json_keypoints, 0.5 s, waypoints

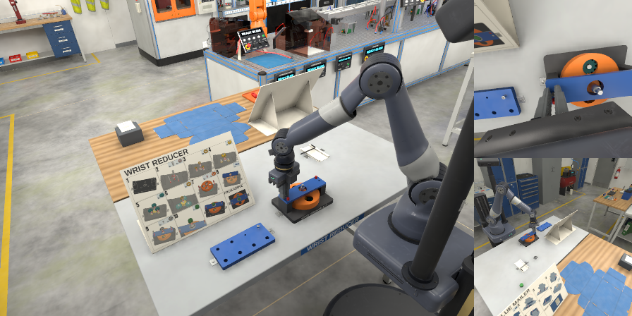R 394 274 84, 0 -1 -100, 19 -98 1, 10. Base. Camera -298 797 834, 74 -37 -56, -49 -87 -8
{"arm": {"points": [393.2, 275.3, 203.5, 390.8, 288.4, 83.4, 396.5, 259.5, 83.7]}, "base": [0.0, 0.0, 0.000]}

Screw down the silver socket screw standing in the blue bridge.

{"arm": {"points": [392.5, 271.7, 203.9, 399.5, 277.5, 83.9, 385.6, 263.0, 84.0]}}
